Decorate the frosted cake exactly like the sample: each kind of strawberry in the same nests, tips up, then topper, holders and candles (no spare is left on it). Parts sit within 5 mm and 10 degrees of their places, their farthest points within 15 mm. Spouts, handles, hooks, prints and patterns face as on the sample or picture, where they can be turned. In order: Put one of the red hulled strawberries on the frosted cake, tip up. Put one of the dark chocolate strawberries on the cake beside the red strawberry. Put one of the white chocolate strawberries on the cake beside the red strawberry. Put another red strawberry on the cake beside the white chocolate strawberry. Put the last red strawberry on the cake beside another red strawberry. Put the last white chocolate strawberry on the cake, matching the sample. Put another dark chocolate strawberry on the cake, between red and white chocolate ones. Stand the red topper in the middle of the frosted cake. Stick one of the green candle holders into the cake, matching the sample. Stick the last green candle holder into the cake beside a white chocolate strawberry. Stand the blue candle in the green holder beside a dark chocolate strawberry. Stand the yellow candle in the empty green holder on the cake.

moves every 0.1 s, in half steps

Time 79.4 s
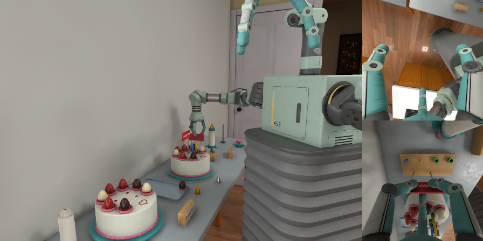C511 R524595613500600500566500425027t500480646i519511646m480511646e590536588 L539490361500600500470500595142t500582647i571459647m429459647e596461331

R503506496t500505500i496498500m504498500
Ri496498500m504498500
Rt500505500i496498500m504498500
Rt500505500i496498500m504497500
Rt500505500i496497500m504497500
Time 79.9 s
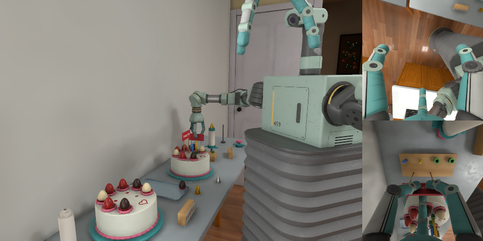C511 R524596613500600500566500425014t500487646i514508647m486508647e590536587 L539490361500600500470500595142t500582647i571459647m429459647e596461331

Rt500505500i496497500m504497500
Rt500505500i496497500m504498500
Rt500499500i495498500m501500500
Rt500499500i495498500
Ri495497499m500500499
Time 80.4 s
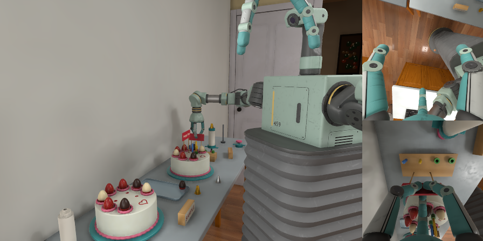C511 R524596613500600500566500425006t500490647i508504647m488507647e590536587 L539490361500600500470500595142t500582647i571459647m429459647e596461331

Rt500505498i495497497m507496497
R502496499t500513493i486492490m517490490
R502486499t500520488i478488482m525485482
R502474499t500520487i476487480m527485480
R504460498e495492503
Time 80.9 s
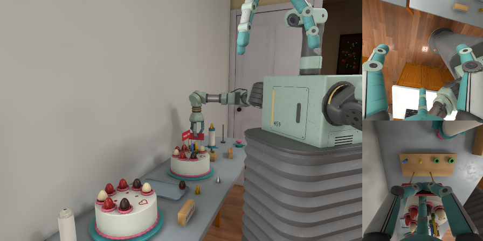C511 R524595613500600500566500425000t500493645i505502645m490506646e590535588 L539490361500600500470500595142t500582647i571459647m429459647e596461331

R504452498
R504454498
R502460499m525485481
R502474499
hold
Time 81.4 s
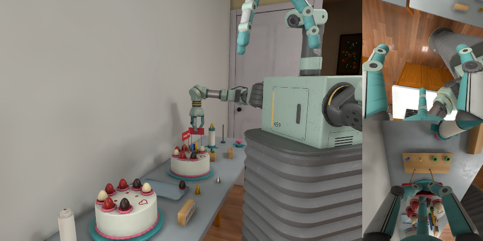C511 R524586613500600500566500425000t500493645i505502645m490506646e590533588 L540489361500600500470500595142t500582647i571459647m429459647e596461332

hold
hold
R501484497500508500500
R498466496500516500500
R495434494500530500500
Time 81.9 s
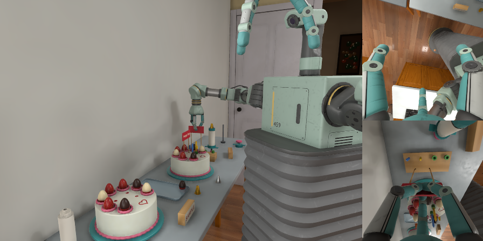C511 R523583613500600500562500421000t500493645i505502645m490506646e589532588 L539489361500600500470500595142t500582647i571459647m429459647e596461332

R488408490500544500500
R474392479500562500500
R457394468500576500500e451446500 Le498500501
R439412454500586500500e440448496
R428432444500590500500e432454494
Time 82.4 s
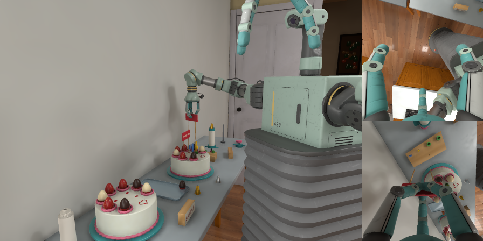C511 R515562607500600500514500401000t500493645i505502645m490506646e582522588 L540489361500600500470500595142t500582647i571459647m429459647e596461332

R420450433500590500500e424474491
R420462419500590500500e419496489
R425472403500584500500
R432480391500576500500
R439488383500568500500
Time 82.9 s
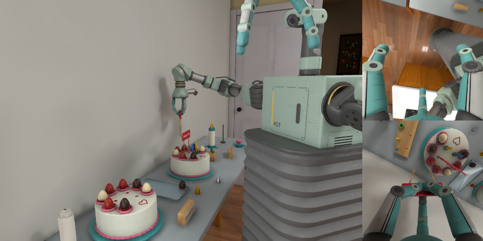C511 R498556587500600500453500412000t500493645i505502645m490506646e566520586 L539490361500600500470500595142t500582647i571459647m429459647e596461332

R442494379500562500500
R445498376500558500500
R445498376500554500500
R448498374500546500500
R449498376499538503500
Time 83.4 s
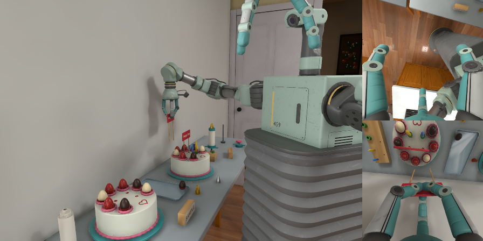C511 R485556560501600501421501438000t500493645i505502645m490506646e549522580 L539490361500600500470500595142t500582647i571459647m429459647e596461332

R455498373498524501500e419504458 Le496502502
R455498373498514501500e421496452
R458496371500506500500e420484446
R458496371e417480441
R458496371e419482435
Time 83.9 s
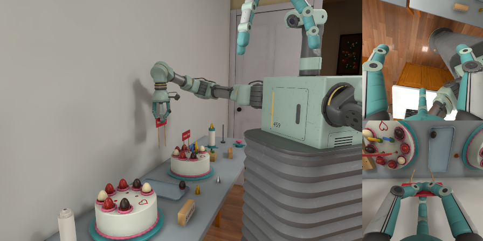C511 R475556532501600501416501445000t500493645i505502645m490506646e532521570 L539490361500600500470500595142t500582647i571459647m429459647e596461332

R458496371e421482430
R459498373
R459498373
R459496373
R458498371
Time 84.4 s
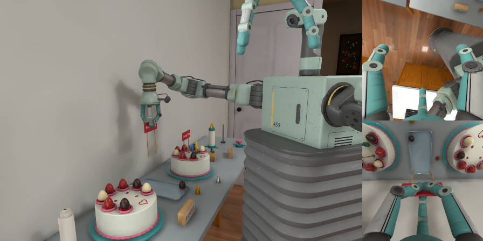C511 R465556504501600501416501446000t500493645i505502645m490506646e514518553 L539489361500600500470500595142t500582647i571459647m429459647e596461332

R458498371
R458498371
R459496373
R459498373
R459498373
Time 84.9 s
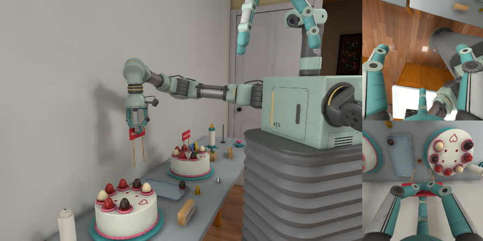C511 R455556476501600501416501446000t500493645i505502645m490506646e501517529 L539490361500600500470500595142t500582647i571459647m429459647e596461332

R459498373
R457498374
R460500379
R468518400
R479538426
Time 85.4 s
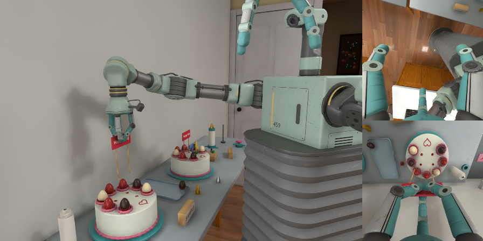C511 R446558449501600501416501445000t500493645i505502645m490506646e496515499 L540490361500600500470500595142t500582647i571459647m429459647e596461332

R489560461
R495564485
R501554502
R503536505
R504518504
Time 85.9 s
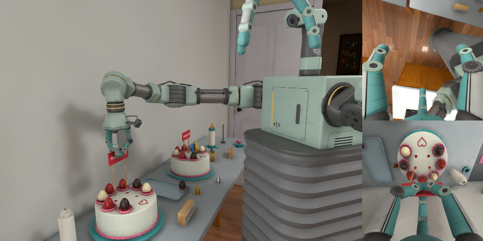C511 R445570446500600501416501445000t500493645i505502645m490506646e495523494 L540490361500600500470500595142t500582647i571459647m429459647e596461332

hold
hold
R503496501
hold
hold
R504504500499502503500
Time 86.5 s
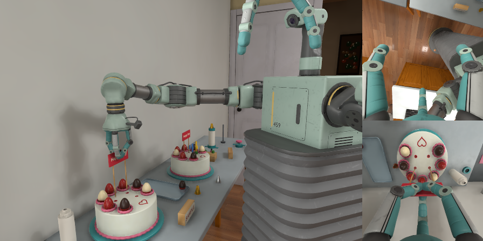C511 R445570446500600501416500445000t500493645i505502645m490506646e495524494 L540490361500600500470500595142t500582647i571459647m429459647e596461332

R506510499
R507510501
R505504502501502502500
hold
R503500501
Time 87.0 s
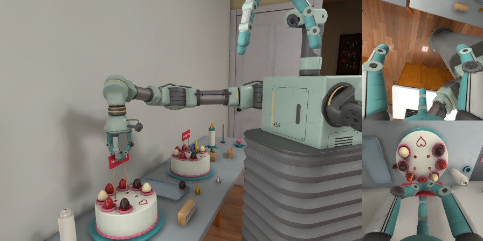C511 R445572446499600501415499447000t500493645i505502645m490506646e495525496 L540490361500600500470500595142t500582647i571459647m429459647e596461332

hold
hold
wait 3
R504498504
hold
hold
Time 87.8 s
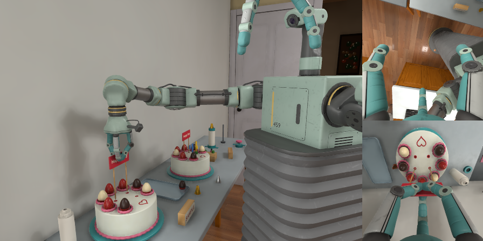C511 R446572446499600501415499447000t500493645i505502645m490506646e495525496 L540490361500600500470500595142t500582647i571459647m429459647e596461332

R504496503
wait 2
R503500501
R503504501
R503508501
R502512504
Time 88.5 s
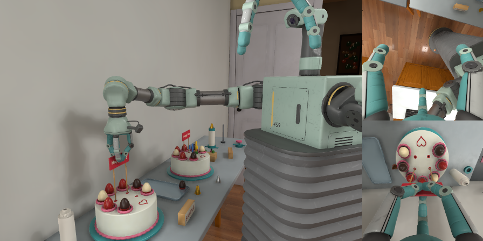C511 R446573446499600501415499447000t500493645i505502645m490506646e495526496 L540490361500600500470500595142t500582647i571459647m429459647e596461332

R502516504
R504522503
R504528500
R504532503
R504534503
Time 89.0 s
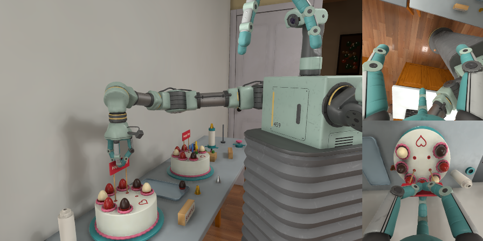C511 R446578446498600501415499447000t500493645i505502645m490506646e495529496 L540490361500600500470500595142t500582647i571459647m429459647e596461332

R502530504
R503522501
hold
hold
R504504503
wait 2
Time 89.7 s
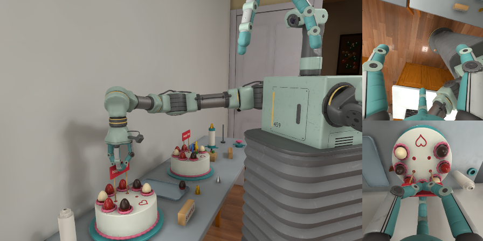C511 R445582446498600501415499447000t500493645i505502645m490506646e495532496 L540490361500600500470500595142t500582647i571459647m429459647e596461332

Rt500510495i488493492m514492492
Rt500501500i499500500m501500500
Rt500499500i501501500m499501500
Rt500497500i502501500m498501500
Rt500497499i503501499m498501499
Rt500492500i508505500m494503499
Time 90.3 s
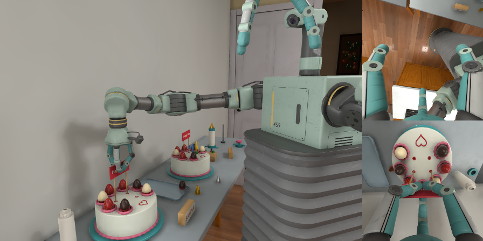C511 R445582446499600501415499447007t500489645i509503645m487508646e495532496 L539490361500600500470500595142t500582647i571459647m429459647e596461332

R504496503500498500500t500490501i512508501m491505500
Rt500491501i509507501m494503500
Rm498501501
R503496501t500497500
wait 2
R503490501
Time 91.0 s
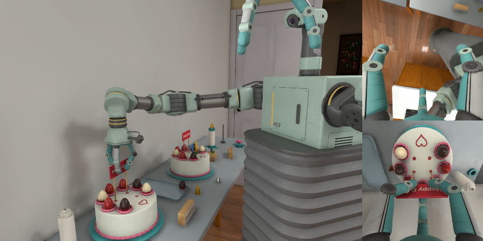C511 R445582446499600501416500446027t500478646i519511646m481511647e495532496 L540490361500600500470500595142t500582647i571459647m429459647e596461332

R504478503
R504464503
R504452503
R511448508500502500500
R527446518
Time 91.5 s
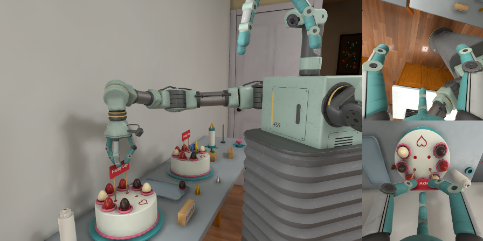C511 R446575446499600501416499446027t500478646i519511646m481511647e495527496 L540490361500600500470500595142t500582647i571459647m429459647e596461332

R550454538502504499500
R575462561502504499500
R593476579502506499500
R601484591500506500500
R601492595502506499500
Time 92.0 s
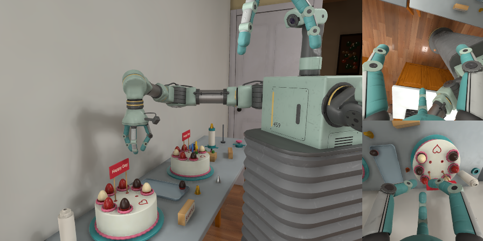C511 R461568458498600502414499449027t500478646i519511646m481511647e497526516 L540490361500600500470500595142t500582647i571459647m429459647e596461332

R600496598501506497500
R595500598501508497500
R592504600501508497500e547526604
R589504603e552534595
R588506606504506498500e559532596
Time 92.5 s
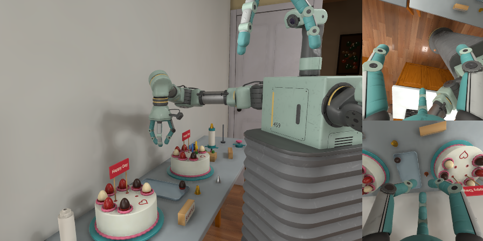C511 R481568480499600503411500454027t500478646i519511646m481511647e507530541 L540490361500600500470500595142t500582647i571459647m429459647e596461332

R586506607504506498500e567524594
R582510607504508498500e575516597
R580512608501506497500e586510596
R577514609501506497500e597504597
R571512608502506499500e603498590
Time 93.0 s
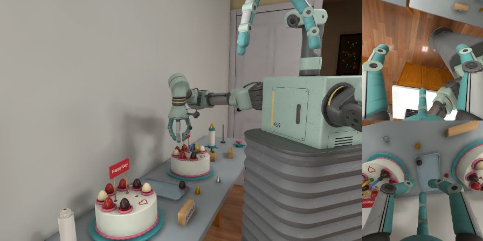C511 R499571504500600504409501458027t500478646i519511646m481511647e525534564 L540490361500600500470500595142t500582647i571459647m429459647e596462332

R562510599502506499500e601490577
R557514588502506499500e596486564
R542510566e577486547
R528506542502502499500e551488531
R516502523e527494513
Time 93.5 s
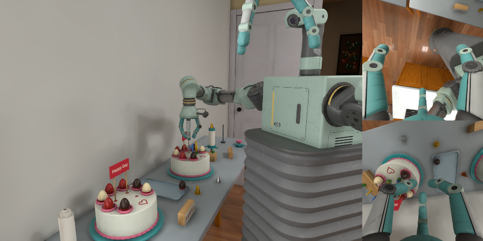C511 R509574522500600505408502461027t500478646i519511646m481511647e545531578 L540489361500600500470500595142t500582647i571459647m429459647e596461332

R512502516e517494507
R512502516e520496508
R513500518500502500500e521496510 Le496502502
R513500518e518500509 Le496502500
R513500518e516510505 Le496498500
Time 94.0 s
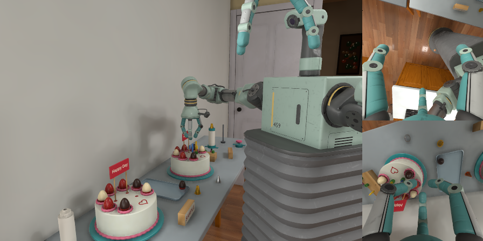C511 R511574526500600505408502462027t500478646i519511646m481511647e550529580 L539489361500600500470500595142t500582647i571459647m429459647e596461332

R513502518e515518504
R514502520
R512502521
R514502520
R516500523503502501500
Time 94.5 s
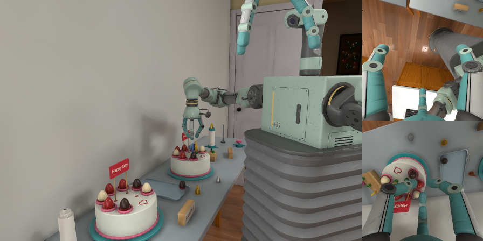C511 R513575530500600505408502462027t500478646i519511646m481511647e553535581 L539490361500600500470500595142t500582647i571459647m429459647e596461332

R524504539
R531508558503504501500
R539514574502504499500
R544516590502506499500
R547520604502506499500
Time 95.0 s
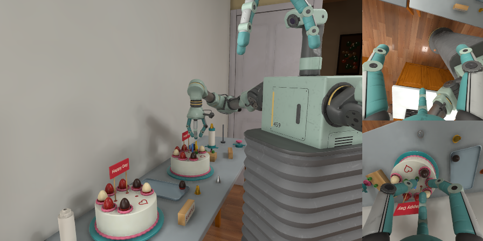C511 R520578542501600505407502464027t500478646i519511646m481511647e567545584 L540489361500600500470500595142t500582647i571459647m429459647e596461332

R551524616502506499500e621506514
R549526621504506500500e622490511
R547528622504506500500e613480507
R543528622504506500500
R541532623504506498500
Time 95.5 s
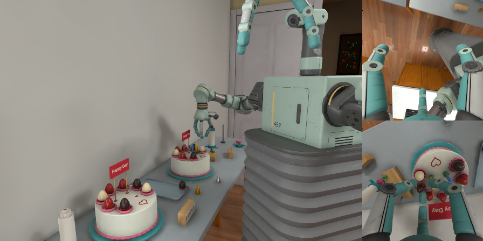C511 R530584569501600506405503469027t500478646i519511646m481511647e593546586 L540490361500600500470500595142t500582647i571459647m429459647e596461332

R538534622504506498500
R535540624502506499500
R532544623503506501500
R528548620503506501500
R525552617504508500500
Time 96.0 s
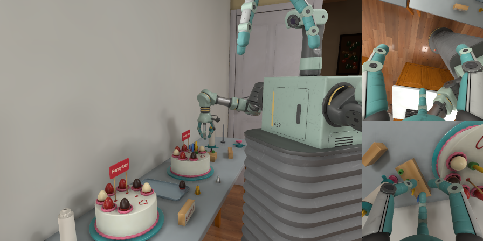C511 R536594596502600507404504473027t500478646i519511646m481511647e604548584 L539489361500600500470500595142t500582647i571459647m429459647e596461332

R519562611
R514570605504506500500
R510574582503506501500
R505570555
R503556528
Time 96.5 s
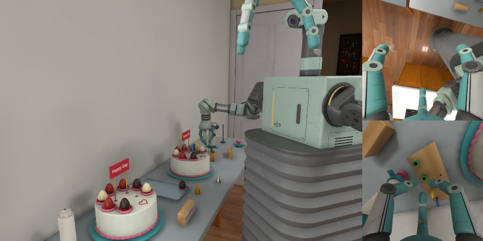C511 R539609618503600508403505478027t500478646i519511646m481511647e601554582 L539489361500600500470500595142t500582647i571459647m429459647e596461332

R503538510
R501518502
R501506497502502499500
hold
hold
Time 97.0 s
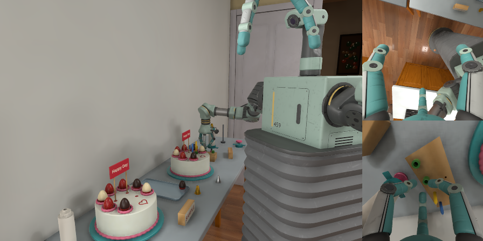C511 R539615619503600509402505479027t500478646i519511646m481511647e600557582 L540490361500600500470500595142t500582647i571459647m429459647e596461332

hold
hold
hold
R503494496
hold
hold
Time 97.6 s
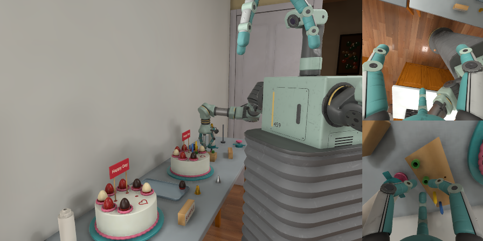C511 R539614619504600509402505479027t500478646i519511646m481511647e600557582 L540490361500600500470500595142t500582647i571459647m429459647e596461332

R501496497
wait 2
R499504494
R495512489
R495522489
R499528494
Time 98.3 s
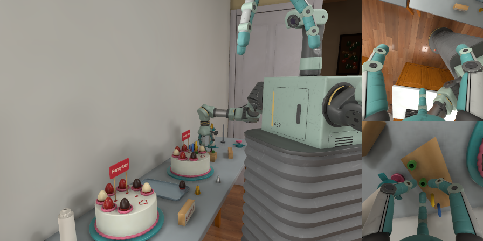C511 R538617617504600509402505479027t500478646i519511646m481511647e600558581 L540490361500600500470500595142t500582647i571459647m429459647e596461332

R503528496
R504524498
R502514499
hold
hold
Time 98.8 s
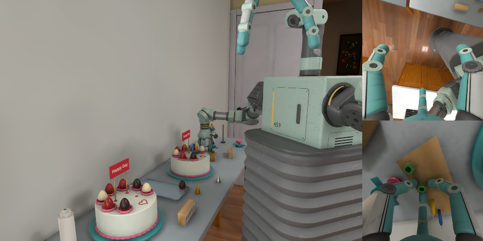C511 R538622617503600509402505479027t500478646i519511646m481511647e599561580 L539489361500600500470500595142t500582647i571459647m429459647e596461332

hold
Rt500504501i498498501m504497500
Rt500505501i497498501m505497500
Rt500505500i496498500
Rt500506500i495497500m505497500
Rt500506500i495497500m505497500
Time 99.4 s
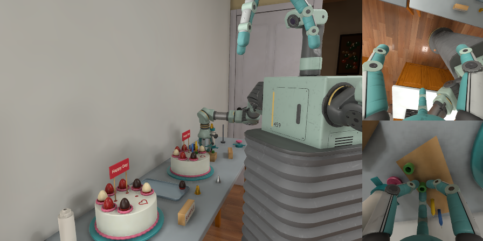C511 R538622617503600509402505479017t500484648i514508647m486508648e599561580 L539489361500600500470500595142t500582647i571459647m429459647e596461332

Rt500501499i495497500m501499499
Rt500504498i498499499m503498498
Rt500509496i493496496m509494495
Rt500513494i488493492m515491492
Rt500512495i488493493
